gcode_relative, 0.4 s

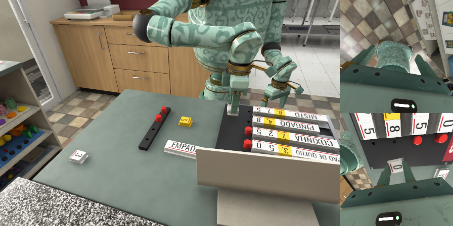R 456 -303 929, -1 0 -100, 82 -58 0, 33. L 345 44 733, 0 0 -100, 0 -100 0, 110. Base. Camera 880 -706 1312, -75 31 -58, 42 91 -6

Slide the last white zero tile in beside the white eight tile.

T1 G91 G1 X22.9 Y25.8 Z-8.5 A0.4 B0.0 C-6.9 S0.7
